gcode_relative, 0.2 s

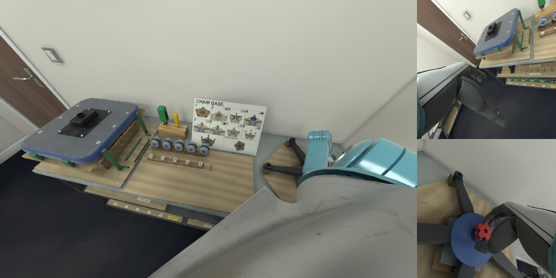R 73 -695 106, 0 0 -100, -87 -50 0, 51, tips 13 15 124, 23 79 125, 4 82 125. L 366 422 349, 0 0 -100, -100 0 0, 96, tips 15 12 123, 21 -106 124, 4 -106 125. Base. Head -34 48. Camera 95 -44 720, 55 -37 -74, -56 -83 0

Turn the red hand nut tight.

T1 G91 G1 X0.0 Y0.0 Z0.0 A0.0 B0.0 C0.0 S54.4
T1 M100 (thumb) 1.1 0.3 0.0
T1 M100 (index) -0.2 -1.9 0.8
T1 M100 (middle) -0.3 -5.4 1.1
